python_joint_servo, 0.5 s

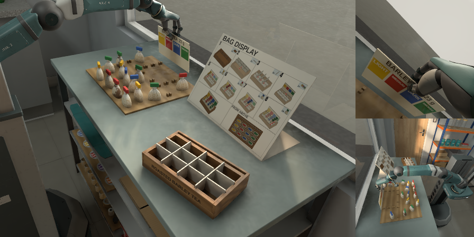R joints 90 56 36 39 -1, 70 -811 183, -1 -21 -98, 1 -98 21, 0, tips 15 37 124, 22 52 125, 4 52 125. Torso joints 473. Base. Camera -1010 -92 642, 67 -48 -57, -55 -83 5
arm.servo_j([1.576, 0.970, 0.633, 0.681, -0.016])
arm.gripper.move(0.000)
arm.move_thumb(0.015, 0.037, 0.124)
arm.move_index(0.022, 0.052, 0.125)
arm.move_middle(0.004, 0.052, 0.125)
torso.move(0.473)
base.move(0.000, 0.000, 0.000)

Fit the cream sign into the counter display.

arm.servo_j([1.496, 0.629, 1.093, 0.554, -0.029])
arm.move_thumb(0.016, 0.044, 0.122)
arm.move_index(0.021, 0.047, 0.123)
arm.move_middle(0.004, 0.050, 0.124)
